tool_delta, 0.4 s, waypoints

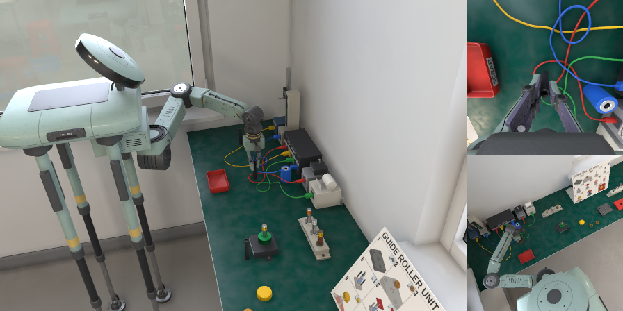R 30 1094 1535, 0 100 0, 98 0 19, 14. Base. Camera 1175, -3 56 83, 100 6 0

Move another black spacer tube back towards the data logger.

R501500500501500499520 B500500500
